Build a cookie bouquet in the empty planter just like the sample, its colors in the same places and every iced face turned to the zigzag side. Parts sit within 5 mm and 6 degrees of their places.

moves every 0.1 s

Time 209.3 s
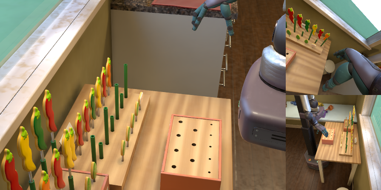C534 R558640546500600500406500535096t515488623i521606624m504606625r487607622l472604602e605522485

R500500499
B499497500
B496490500
B492480500
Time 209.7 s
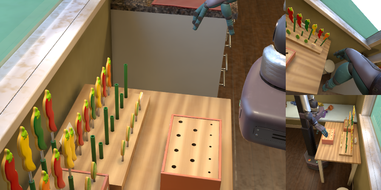C534 R560640547500600500406500534096t515488623i521606624m504606625r487607622l472604602e606522487

B487470500
B484460500
B481453500
B478447500
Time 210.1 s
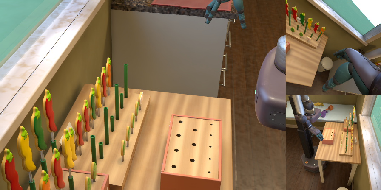C534 R573640562500600500406500535096t515488623i521606624m504606625r487607622l472604602e617522500

B476442500
R501499500 B475439500
B475438500
B475438501
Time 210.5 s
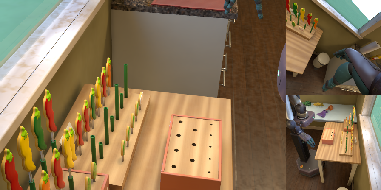C534 R592640583500600500406500535096t515488623i521606624m504606625r487607622l472604602e636522520

B476439501
B477443500
B479448500
B481455500
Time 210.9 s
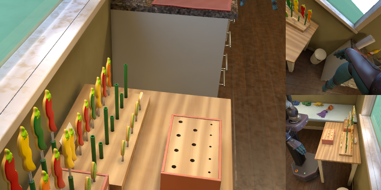C534 R610640603500600499406500534096t515488623i521606624m504606625r487607622l472604602e654522540

B484462500
B488471500
B492481500
B496491500
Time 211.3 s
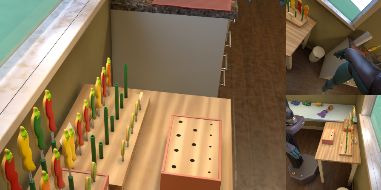C534 R618640612500600499406500534096t515488623i521606624m504606625r487607622l472604602e664521550

hold
hold
hold
hold
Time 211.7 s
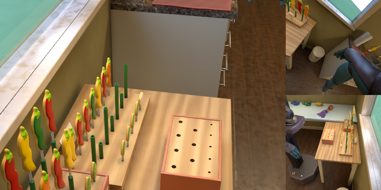C534 R618640611500600500406500534096t515488623i521606624m504606625r487607622l472604602e664522551

hold
hold
hold
hold
R500503499e500503500
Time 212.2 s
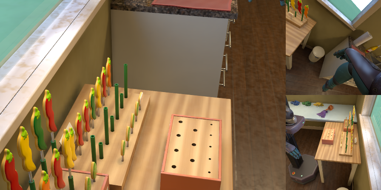C534 R618640611500600500406500534096t515488623i521606624m504606625r487607622l472604602e664522551

R500511499e500511500
R500520499e500520500
R500525499e500526500
R500525499e500526499
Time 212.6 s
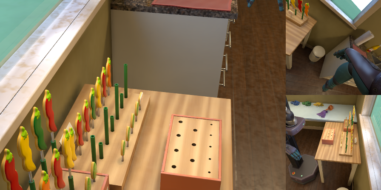C534 R618646611500600500406500534096t515488623i521606624m504606625r487607622l472604602e665527551

R500519499e500520499
hold
hold
hold
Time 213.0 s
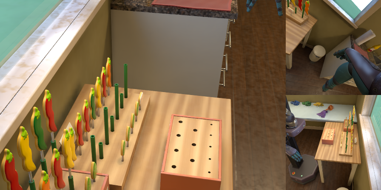C534 R618650611500600500406500534096t515488623i521606624m504606625r487607622l472604602e664531551

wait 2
Ri501500500r500494501l500499500
Ri502500500m501500500r500467498l502482507
Rm502500500r502439474l505451500
Rm502500500r502446453l507438474
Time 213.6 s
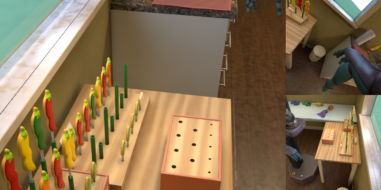C534 R618650611500600500406500534096t515488623i523605624m505606625r486568617l473581609e665532551

Ri501500500r504471452l505458454
Rr502493474l503487462
Rr500499492l501500483
Rr500500495l501500494
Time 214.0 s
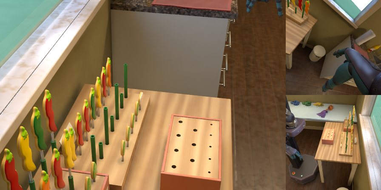C534 R618650611500600500406500534096t515488623i524605624m506606625r490539570l478539564e665532551

R496500498t500510501i500486501m500489500r500501496l500500496
R487502494t500512501i500485501m500488500l500500497
R474504488500501500500t500514501i500488500m500488500
R461506482t500512500i500489500m500488500
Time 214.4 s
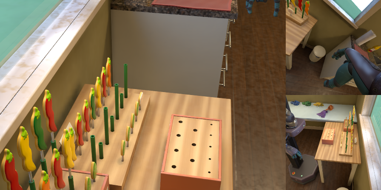C534 R615650610500600500406500535077t515500624i524590625m506594625r490540567l479539560e664532552

R450508477500502500500t500513500i500488500m500488500
R442509473t500512500i500488500m500488500
R437510470500502500500t500511500i500488500m500488500
R435511469500502500500t500510500i500488500m500488500
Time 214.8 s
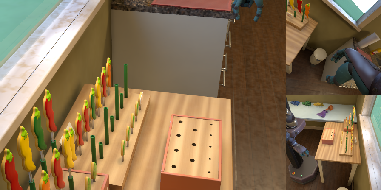C534 R597653603500600499407500536048t515515624i524576626m506579625r490540567l479539559e658532554

R434511469500502500500t500509500i500495500m500488500
R434511469500502500500t500509500i500495500m500495500
R434510469501502500500t500503500m500496500
R434510469501502501500t500504500
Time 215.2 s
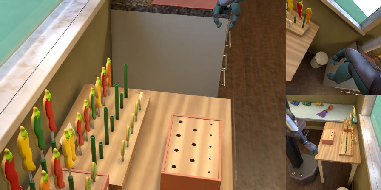C534 R579657595501600499408501538029t515524625i524568626m506569626r490540567l479539559e649535560

R434510469501502501500t500505499i500496499m500495499r500500499
R434511469500502501500t500502500i500500499m500499500e453515514
R434510470500502500500i500501500e448515509
R434511469500503500500e446516505
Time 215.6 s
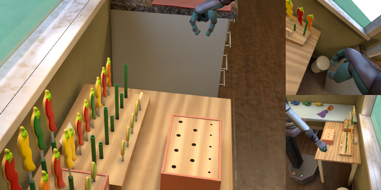C534 R554661585500600500409500541024t515527624i524566625m506566625r490540566l479539559e634539565

R434510469
R434510469
R434510469500502501500e445520494
R435510469e447523494
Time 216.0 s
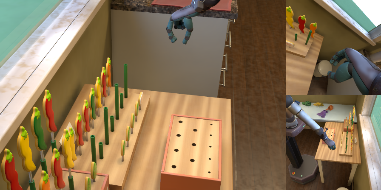C534 R533664575500600499410501543025t515527625i524567625m506567625r490540566l479539559e616545564

R435510469500503500500e449527494
R435510469
R434511469501502500500
R434511469501502501500
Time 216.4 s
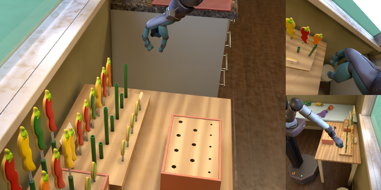C534 R511668566501600500411501545025t515527625i524567625m506567625r490540566l479539559e600553562

R438510471500502501500
R446508474500502501500
R457506479
R469505485
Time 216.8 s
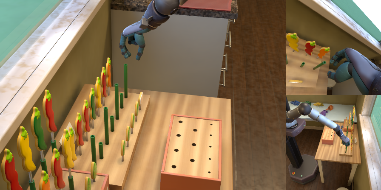C534 R494671559500600500412500547025t515527625i524567625m506567625r490540566l479539559e587564559

R480503490500501500500
hold
R496500498
hold
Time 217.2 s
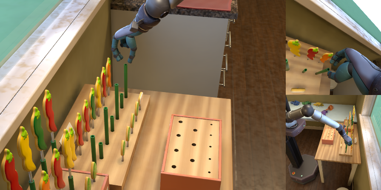C534 R487672555501600500412501548025t515527625i524567625m506567625r490540566l479539559e583567557

hold
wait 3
R502498500
hold
hold
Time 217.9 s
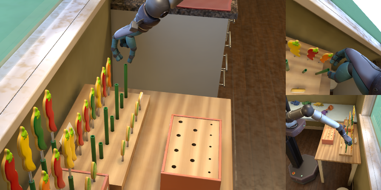C534 R487672555500600500412501548025t515527625i524567625m506567625r490540566l479539559e583567557

hold
hold
R502508500
R503518500500500501500
R503528500
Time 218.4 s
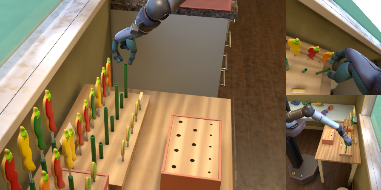C534 R487675555500600500412500548025t515527625i524567625m506567625r490540566l479539559e582568557

R503533500
R502532500
R502526500
R501518500
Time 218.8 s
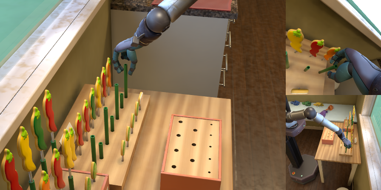C534 R488685555500600500412500548025t515527625i524567625m506567625r490540566l479539559e579573557

R501511501
R501506501
hold
hold
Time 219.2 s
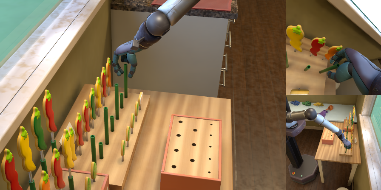C534 R488687555500600500412500548025t515527625i524567625m506567625r490540566l479539559e578575557

hold
Rt500506500i500495500m500495500
hold
Ri500495500m500494500
Rt500505500i500495500m500494500
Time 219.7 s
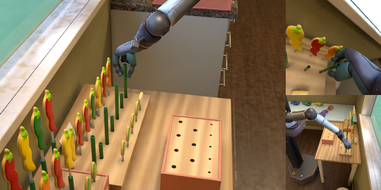C534 R488687555500600500412500548014t515533625i524562625m506561626r490540566l479539559e578575557

Rt500505500i500495500m500495500
Rt500505500i500494500m500494500
Rt500505500i500494500m500494500
Rt500500499i500499500m500494500
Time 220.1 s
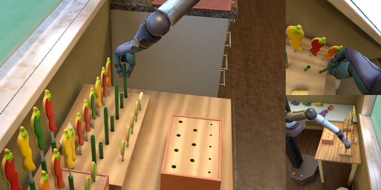C534 R488687555500600500412500548004t515536625i524557626m506554626r490540566l479539559e578575557

Rt501505499i499497499m500499499
Rt501506498r500500498l500501498
R502498500t501507498i499496499r500500497
R502489500m500499500l500500498
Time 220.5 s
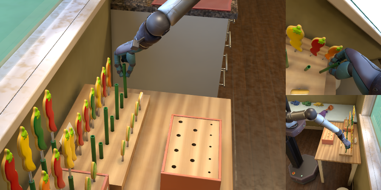C534 R488687555500600500412500548003t515537624i524557626m506554625r490540564l479540558e578575557

R501478500t501505499r500501498l500500498
R501463499501499500500
R502452498
R503442495500498500500
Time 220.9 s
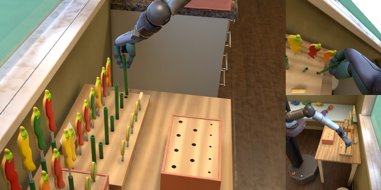C534 R488676555500600500412499547003t515537625i524557626m506553626r490541562l478540556e581570557

R505438489500496500500
R508439479500495500500
R512445467500495500500
R517460455500495499500
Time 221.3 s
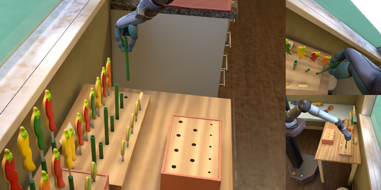C534 R489659550499600500410499543003t515537625i524557626m506553626r490541562l478540556e588558556

R520476445500495499500
R522491438500495499500
R523500435500495500500
R524504435500494500500
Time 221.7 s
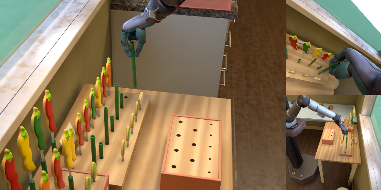C534 R496654528500600501407500538003t515537625i524557626m506553626r490541562l478540556e590551548

R524505435500494500500
R524505435500495500500
R524505435499495500500
R524506434499495500500
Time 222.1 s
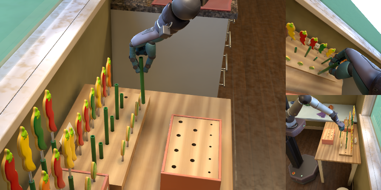C534 R503656507500600500405500532003t515537625i524557626m506553626r490541562l478540556e588548540

R524506435500495500500
R523505435500495500500
R523505435500494500500
R523505435500494500500
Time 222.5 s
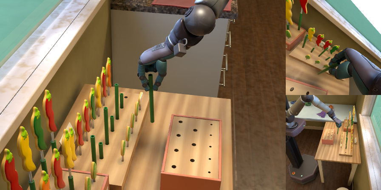C534 R509657489500600501404500527003t515537625i524557626m506553626r490541562l478540556e585548531

R524505435500495500500
R524505435500495500500
R524505436500495500500
R522505443500495500500
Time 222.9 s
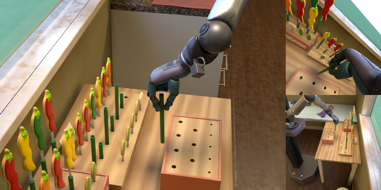C534 R516660465500600501402500521003t515537625i524557626m506553626r490541562l478540556e581550520

R519504451500496500500
R514503464499497500500
R510501475
R506500486
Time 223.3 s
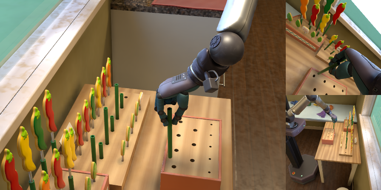C534 R520661453500600500402500518003t515537625i524557626m506553626r490541562l478540556e578552513

hold
hold
hold
hold
R505503499
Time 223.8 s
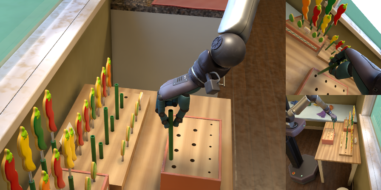C534 R521661452500600500402500517003t515537625i524557626m506553626r490541562l478540556e578552512

R509508498
R510511498
R507512499e494508498
R504510500
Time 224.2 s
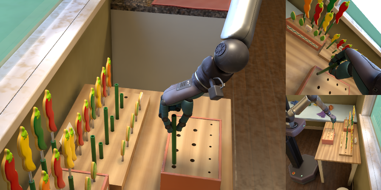C534 R523664451500600500402500517003t515537625i524557626m506553626r490541562l478540556e577554511

R502508501
R502506501
R502506501
R501506500
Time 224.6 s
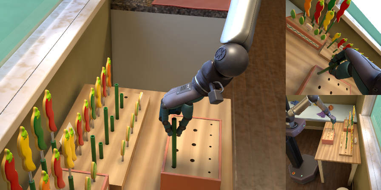C534 R523667451500600500402500517003t515537625i524557626m506553626r490541562l478540556e576555510

R501506500
hold
hold
hold
hold
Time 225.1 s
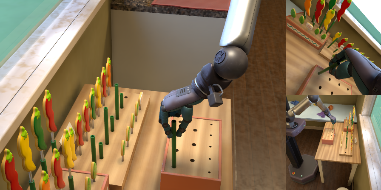C534 R523668451500600500402500517003t515537625i524557626m506553626r490541562l478540556e575556510

R503507502499500502500
R505514503498500503500
R506519504498500503500
R505520504498500503500
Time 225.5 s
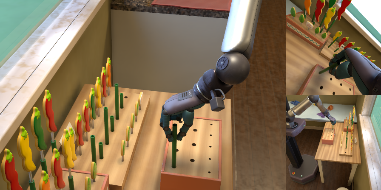C534 R524672452498600499402498517003t515537625i524557626m506553626r490541562l478540556e574558509

R504517503
R503512502
R502507501
hold
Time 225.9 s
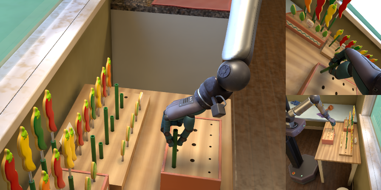C534 R524677452496600498402497517003t515537625i524557626m506553626r490541562l478540556e572561508

hold
hold
Rt501502499i500497499m500500499
Rt500499500i500499500m500501500
Rt500498500i500502500m500502500
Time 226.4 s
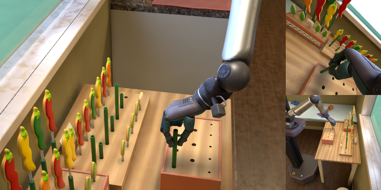C534 R524677452496600498402497518004t515536625i525557626m506554625r490541562l478540556e572561508

Rt500496500i500505500m500504500
Rt500490500i500511500m500512500r500500501l500500501
Ri499509499m500512500r500500502l500500502
Rt500495500i499505499m500508500
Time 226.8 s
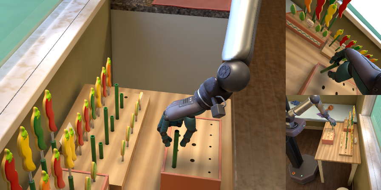C534 R524677452496600498402497518024t514527625i524567626m506566625r490541563l478540557e572561508

Rr500500502l500500502
hold
Ri500499500
R501494501r500499501
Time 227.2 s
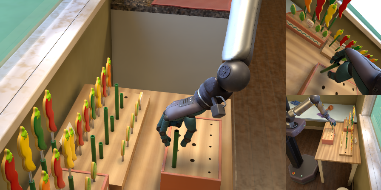C534 R524677452496600498402497518025t514527625i523567625m506567625r490541565l478540559e572561508

R501484501l501499501
R501469501
R501455501
R501443503
